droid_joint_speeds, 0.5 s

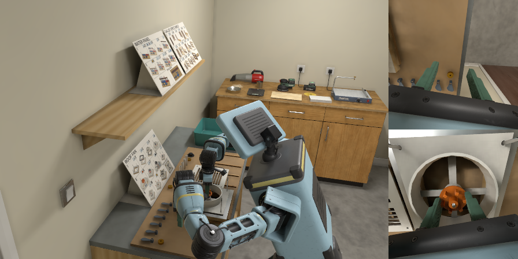R joints 116 26 -86 114 92 -93 73, 417 -65 100, 0 1 -100, -25 97 1, 46. L joints 128 60 -84 119 102 -102 55, 424 282 182, 1 1 -100, 9 100 1, 58. Torso joints 410. Base. Camera 33 1363 1141, 28 -86 -42, -95 -32 2

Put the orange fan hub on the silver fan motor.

[-0.01, 0.00, 0.00, 0.00, -0.01, 0.00, 0.00, 0.67, 0.00, 0.00, 0.00, 0.00, 0.00, 0.00, 0.00, 0.48, 0.000, 0.000, 0.000, 0.000]
